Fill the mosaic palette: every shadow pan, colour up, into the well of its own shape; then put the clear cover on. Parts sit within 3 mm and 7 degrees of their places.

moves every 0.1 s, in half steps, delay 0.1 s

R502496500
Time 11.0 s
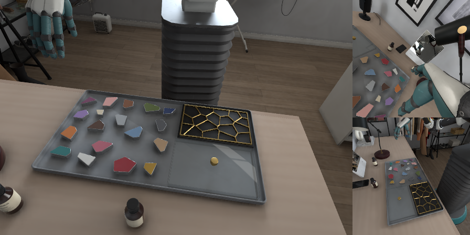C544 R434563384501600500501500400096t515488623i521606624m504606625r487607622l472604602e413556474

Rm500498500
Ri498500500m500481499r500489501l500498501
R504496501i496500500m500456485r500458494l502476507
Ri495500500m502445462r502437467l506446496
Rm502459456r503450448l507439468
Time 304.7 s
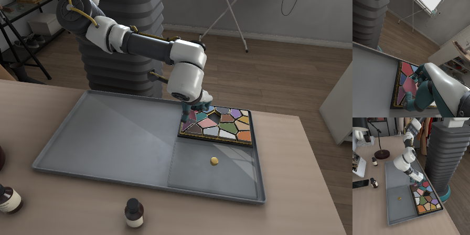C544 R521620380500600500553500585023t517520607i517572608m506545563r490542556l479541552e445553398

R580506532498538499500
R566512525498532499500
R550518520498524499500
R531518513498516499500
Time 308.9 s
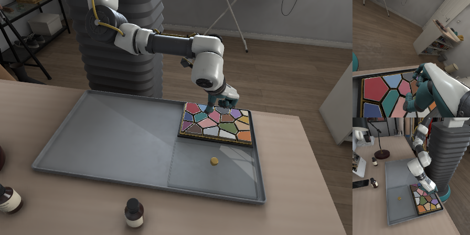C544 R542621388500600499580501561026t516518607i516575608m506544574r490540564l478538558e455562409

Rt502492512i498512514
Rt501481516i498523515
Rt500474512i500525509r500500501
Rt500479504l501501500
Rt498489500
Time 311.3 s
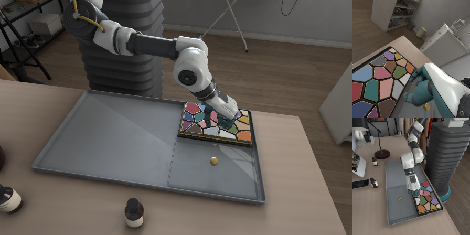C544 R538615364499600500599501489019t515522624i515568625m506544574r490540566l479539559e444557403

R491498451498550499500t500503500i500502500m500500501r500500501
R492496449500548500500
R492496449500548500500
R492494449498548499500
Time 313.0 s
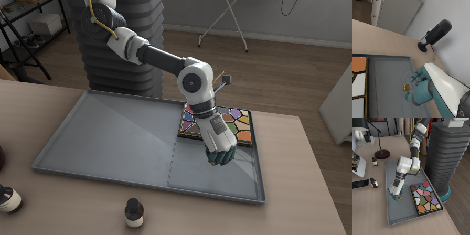C544 R533619339499600500561500421016t516525624i515569625m506544575r490540567l479539559e454559406

R499522502
R499516502
R501508503499500497500
R499504502
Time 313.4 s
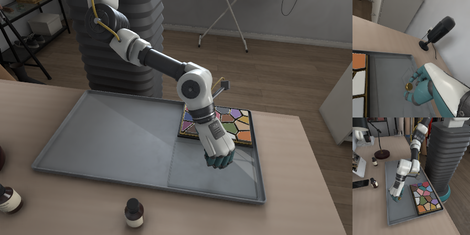C544 R533624338499600500562500421016t516525624i515569625m506544575r490540567l479539559e456560407

hold
hold
hold
Rt500505500i500496500
hold
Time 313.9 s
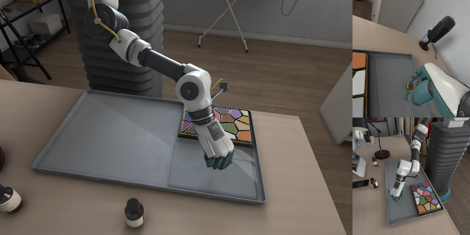C544 R533624338500600500561500421016t516525624i515569625m506544575r490540567l479539559e456560408

Rt500505500i500496500
Rt499504500i500495500
Rt499500500
Rt500501500i500499500r500500499
Rt501506498i501495498m500500499l500500499
R499496502t501511497i501492497m500500497r500500497l500500497
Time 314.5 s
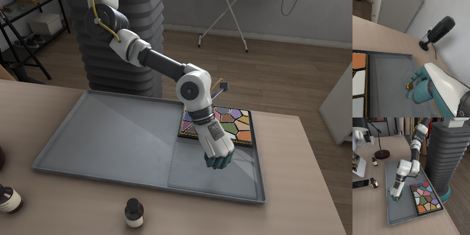C544 R533624338500600500561500421008t515530624i516563625m506544574r490540566l479539559e456560408

Rt501513497i501490497r500500497
Rm500500497r500500497l501500497
Rt501511497i502490497m500500497r500500497l501501498
Ri502489497m500500497r500500497l501501498
Rm500500497r500500497l500500498
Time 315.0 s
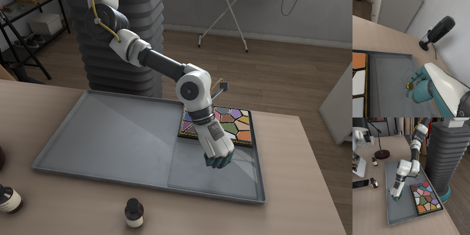C544 R533624338500600500562500421007t515532624i516563625m507544570r490540562l479540555e456560408

hold
Rm500500497r500501497l500500498
hold
R499488502m500500497r500501498l500501498
R499480502
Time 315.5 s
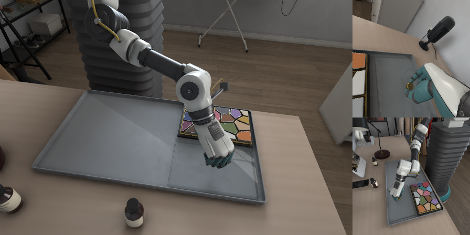C544 R533624338500600500561500421007t516532624i516563625m507544566r490541558l479540552e456560408

R499468502m500500497r499501499l500501499
R498460504
R500454504
R499458506m500501499r500501499
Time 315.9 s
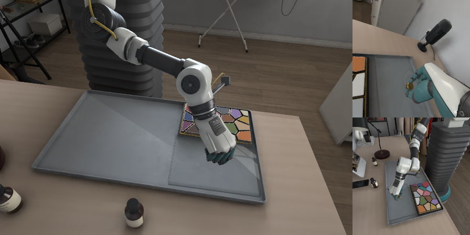C544 R533619338500600500561500421007t516532624i516563625m507544563r490542557l478541551e454559406

R503468517
R507482537
R511488563
R517492584502502501500
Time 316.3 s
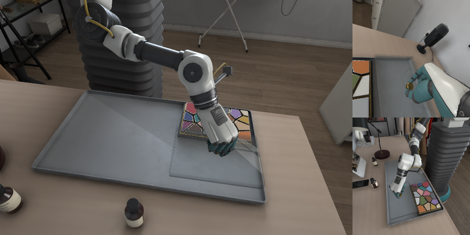C544 R534614342500600500561500421007t516532624i516563625m507545562r490542556l478541551e451559405

R520492601
R521494606500502500500
R521496604500502500500
R518500591
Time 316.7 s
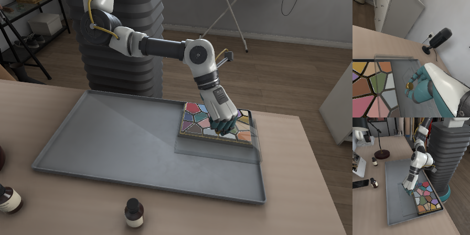C544 R538613362500600500560500420007t515532624i516563625m507545562r490542556l478541551e450565414

R516504572
R511506554
R507506537500502500500
R504504524
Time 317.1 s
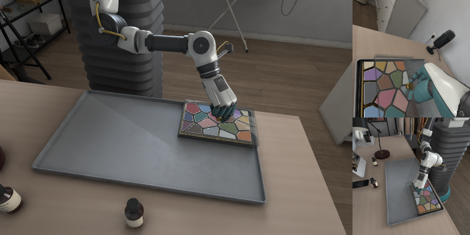C544 R541615375500600500560500420007t516532624i516563625m507545562r490542556l478541551e452571425

hold
hold
hold
R500494509
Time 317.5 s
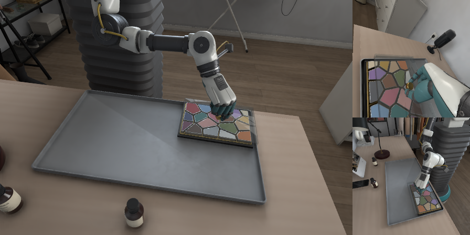C544 R541616377500600500559500419007t516532624i516563625m507545562r490542556l478541551e452572428

R503494517
R503496526
R504498529
R504502524
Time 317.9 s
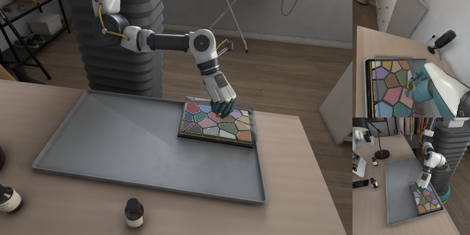C544 R542616380500600500559500419007t516532624i516563625m507545562r490542556l478541551e453572430

R503506517
R500512509
R500516504
R499516502
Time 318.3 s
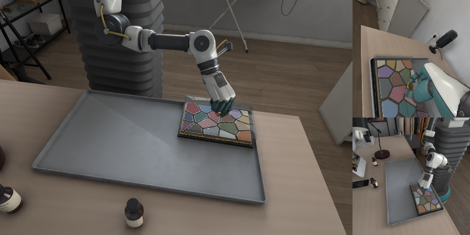C544 R542618383500600500559500419007t516532624i516563625m507545562r490542556l478541551e453573433

R501512503
R499508502
R499504502
R499500502
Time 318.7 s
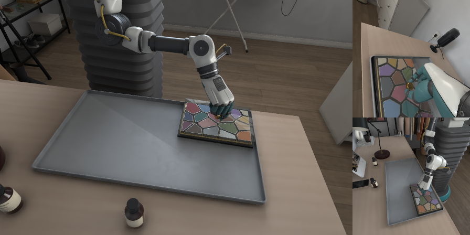C544 R542621383500600500559500419007t516532624i516563625m507545562r490542556l478541551e453574434

hold
R499498502
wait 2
R499500502
R499502502
R499506502
R498510504
R498514504502498501500
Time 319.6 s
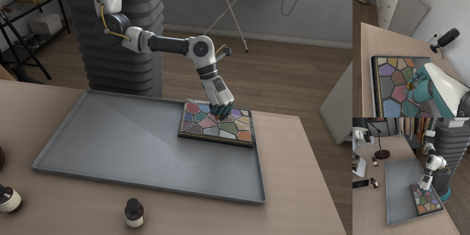C544 R542622382500600500559500419007t516532624i516563625m507545562r490542556l478541551e453574434

R498520504
R498520504
R496522503
hold
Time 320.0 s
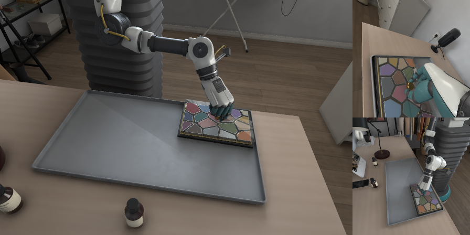C544 R542622383501600500560500420007t515532624i516563625m507545562r490542556l478541551e454573434

R496520503501500503500
R498512504
R498506504
R498500504
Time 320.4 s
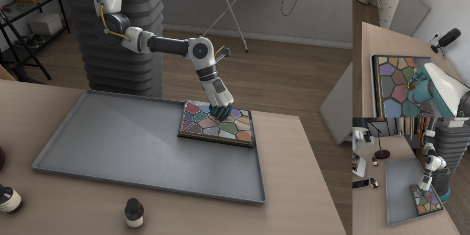C544 R542623382500600500560500420007t516531624i516563625m507545562r490542556l478541551e453574434

R498496504499502502500
hold
hold
hold
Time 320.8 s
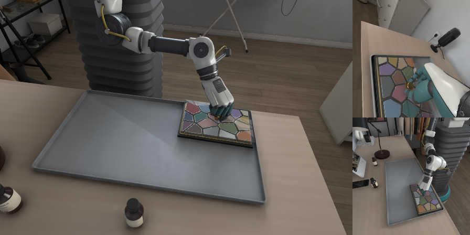C544 R542622382499600500559500420007t516531624i516563625m507545562r490542556l478541551e454574434

R499496502
Rt501508498i501492498
Rt500503499i500497499
Rt500499500i500501500
Rt500497500i500503500
Rt500495500i500504500
Rt500496500
Rt500497500m500499503r500499502l500499502
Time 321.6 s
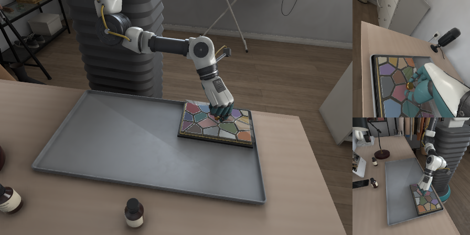C544 R542622383499600500559500420014t516527624i515567625m507545562r490542556l478541551e453574434

Rm500499506r500497503l501497503
Rt500499500r500499506l500498505
R499488502i500501500m499500506r500499504l500499503
R499476502t500494500i500506500m500500503l500500502
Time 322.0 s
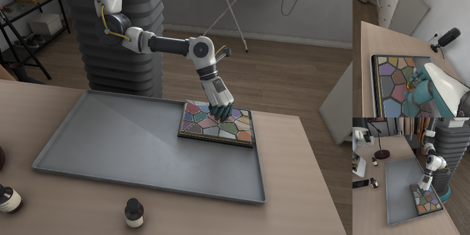C544 R542622382499600500559500420015t515526624i515568625m507544568r490540561l478539555e453574434

R499460502t500493500i500507500m500500502r500500502l501500502
R499446502m500500502r500500502
R489430504t500489500i500510500m500500504r500500502l501500502
R477418506r500500502l500500502
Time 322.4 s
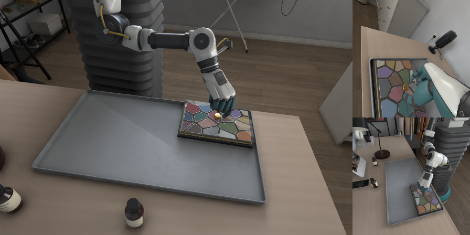C544 R542614382500600500559500420026t515519624i515575625m506544571r490540564l479539558e453573433

R456416508r500500502
R444420510
R442438509
R453456510
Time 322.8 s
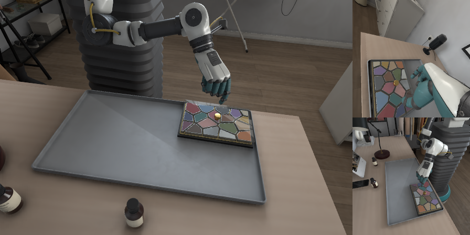C544 R533599384500600500559500420038t515511624i515583625m507544574r490540566l478539559e445572427

R468476507
R482486505
hold
hold
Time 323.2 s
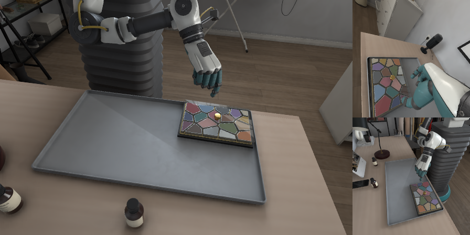C544 R527595384500600500559500420038t515510624i515583625m507544574r490540566l478539559e438569423

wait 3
R502498501
R504498502
hold
R501498503
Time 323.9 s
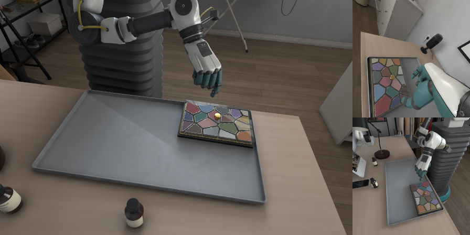C544 R527595384499600500559500420038t515510624i515583625m507544574r490540566l478539559e438569422

hold
hold
hold
hold
